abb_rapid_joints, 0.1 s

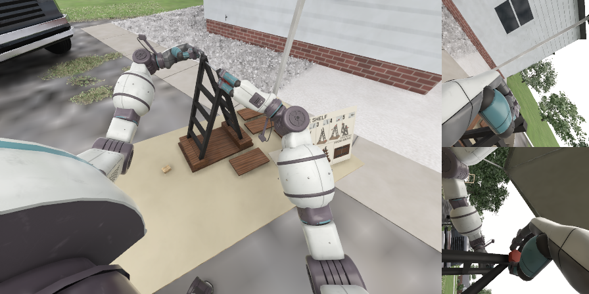R joints 51 1 -38 99 110 -40 -119, 623 318 1187, 48 88 -3, -65 38 66, 27, tips 20 33 152, 34 79 154, 9 82 154. L joints 46 42 17 73 115 -75 28, 735 532 1198, 7 -99 9, -100 -7 4, 0, tips 30 -55 100, 25 -62 154, 8 -54 93. Torso joints 507. Base. Head 34 50. Camera 162 43 1473, 53 35 -77, 55 -83 0
T_ROB_R: MoveAbsJ [51.3,1.5,-38.4,99.3,110.4,-39.9,-119.2], vmax, fine, tool0;
T_ROB_R: g_MoveTo 26.8;
T_ROB_R: Set_thumb [20.2,33.0,152.1];
T_ROB_R: Set_index [34.4,78.5,154.3];
T_ROB_R: Set_middle [8.8,81.8,154.1];
T_ROB_L: MoveAbsJ [45.6,42.2,17.3,73.2,115.4,-74.9,27.5], vmax, fine, tool0;
T_ROB_L: g_MoveTo 0.0;
T_ROB_L: Set_thumb [30.0,-54.8,99.9];
T_ROB_L: Set_index [25.4,-62.0,154.4];
T_ROB_L: Set_middle [8.1,-54.4,92.8];
Set_torso [507.2];
Set_base [0.0,0.0,0.0];
Set_head [33.5,50.1];

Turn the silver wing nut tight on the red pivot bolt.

T_ROB_R: MoveAbsJ [51.3,1.6,-38.5,99.5,110.2,-39.6,-118.8], vmax, fine, tool0;
T_ROB_R: g_MoveTo 11.9;
T_ROB_R: Set_thumb [19.1,49.7,147.4];
T_ROB_R: Set_index [33.1,73.0,152.7];
T_ROB_R: Set_middle [8.4,73.8,151.3];
T_ROB_L: MoveAbsJ [44.0,42.6,18.7,74.1,116.1,-75.5,27.7], vmax, fine, tool0;
T_ROB_L: Set_thumb [30.0,-54.3,99.6];
T_ROB_L: Set_index [25.8,-58.8,153.7];
T_ROB_L: Set_middle [8.8,-54.5,93.5];
